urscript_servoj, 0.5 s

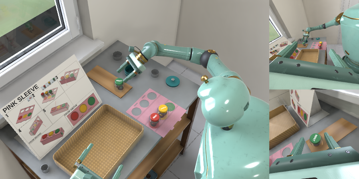R joints 56 62 -38 84 -88 59 -63, 643 -355 103, 58 60 -56, 72 -70 -1, 68. L joints 61 54 -16 104 -71 94 -101, 477 205 338, -7 -98 -17, -90 13 -41, 110. Torso joints 198. Base. Camera 243 558 1189, 22 -60 -77, -94 -34 -1
servoj([0.9766, 1.0894, -0.6608, 1.4721, -1.5439, 1.0224, -1.1007]) # right
rq_move(98) # right
servoj([1.0686, 0.9357, -0.2804, 1.8090, -1.2349, 1.6486, -1.7563]) # left
rq_move(0) # left
set_torso([0.198])
set_base([0.000, 0.000, 0.0000])

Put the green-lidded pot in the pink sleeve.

servoj([0.9851, 1.0339, -0.6832, 1.4338, -1.5702, 0.9987, -1.1008]) # right
rq_move(104) # right
set_base([0.000, 0.000, -0.0003])
